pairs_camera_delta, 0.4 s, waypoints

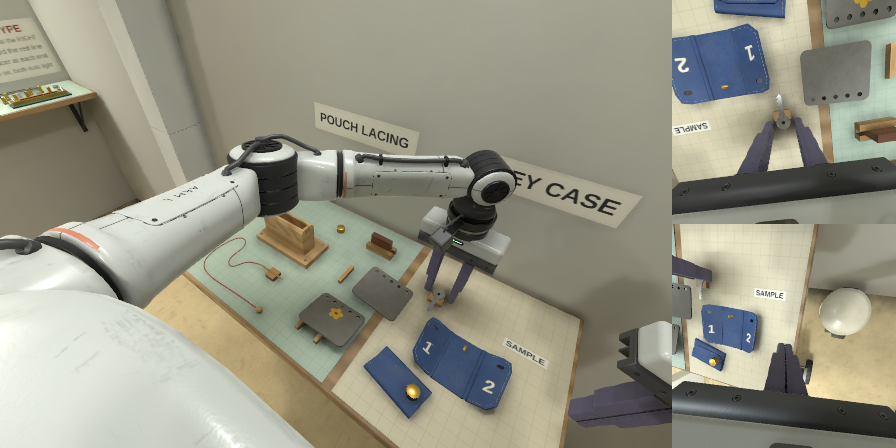R 320 243 386, -20 62 76, 76 59 -27, 0. L 207 128 589, 0 74 67, -78 -42 47, 36. Base. Camera 508, 0 -75 -67

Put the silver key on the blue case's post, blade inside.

R: grip=+5 | L: position x=+1 y=-1 z=+1 rotation rx=+0.0 ry=+0.0 rz=-0.1 grip=-15 | base forward=+0 left=+0 turn_left=+0.0
